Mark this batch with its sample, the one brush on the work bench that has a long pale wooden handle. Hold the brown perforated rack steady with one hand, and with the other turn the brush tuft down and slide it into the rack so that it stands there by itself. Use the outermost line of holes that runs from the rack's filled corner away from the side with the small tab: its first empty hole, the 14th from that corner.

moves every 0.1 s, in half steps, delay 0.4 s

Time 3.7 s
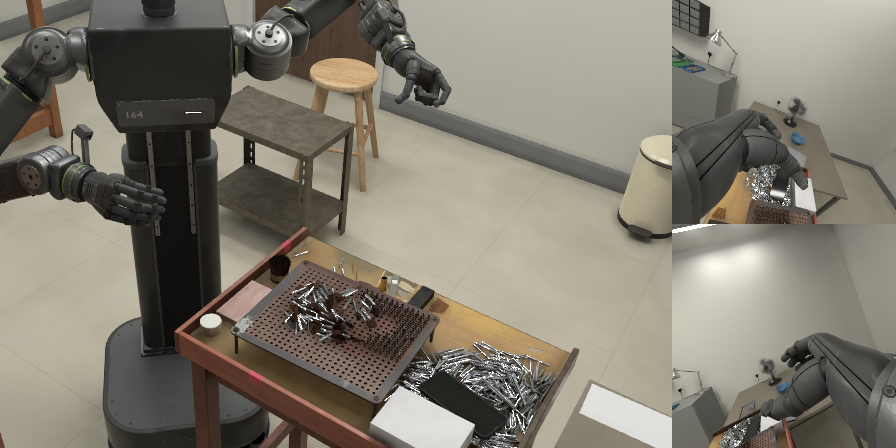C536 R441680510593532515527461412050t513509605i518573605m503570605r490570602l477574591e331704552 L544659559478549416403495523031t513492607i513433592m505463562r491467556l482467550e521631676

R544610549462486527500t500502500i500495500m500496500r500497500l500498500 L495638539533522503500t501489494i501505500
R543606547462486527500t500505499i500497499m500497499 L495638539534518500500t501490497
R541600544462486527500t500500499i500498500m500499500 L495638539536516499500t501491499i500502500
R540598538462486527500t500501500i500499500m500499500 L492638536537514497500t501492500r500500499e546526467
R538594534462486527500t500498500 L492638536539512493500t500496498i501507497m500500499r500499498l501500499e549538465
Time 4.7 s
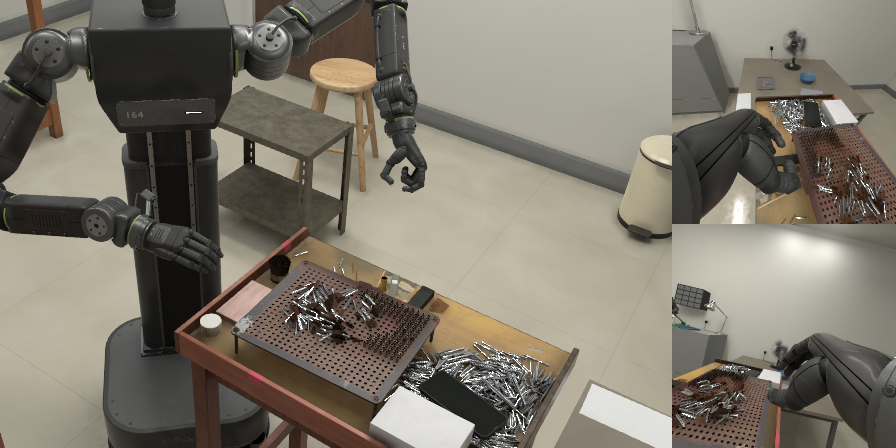C536 R458723526573568503559439448026t513520604i517559605m503558605r490559602l477561592e339713556 L542716575460579454411479540011t514479590i515448591m505463562r491466555l482467550e530634667

R528570510464486526500 L490626519536498465500t500499501l500501500
R523558506469488523500 L490616515534498462500m500500501l500500501
R518544504475492518500 L490606512531498461500i500499501
R511528503483494511500 L490586507526498464500
L491566505520498469500
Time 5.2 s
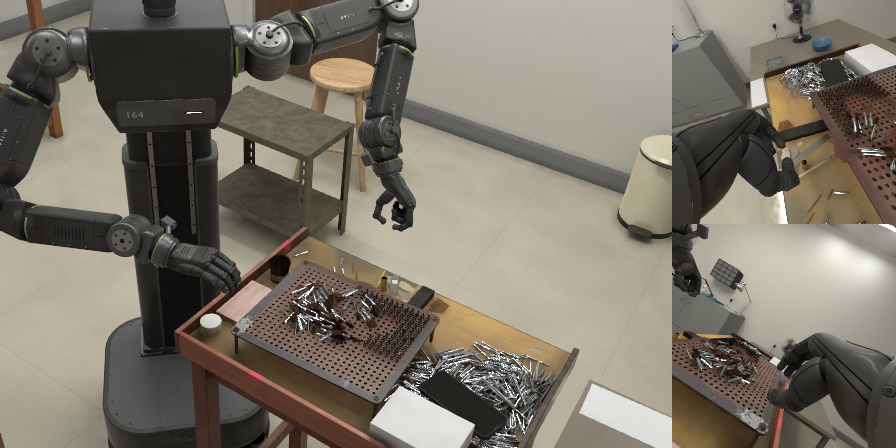C536 R464738529562578492573439468026t513520604i517559605m503558605r490559602l477561592e347715554 L541741580474593475408483536009t514477590i515447591m506464562r491467555l482468550e541649657

L493540504514498479500
L495520503
hold
hold
hold
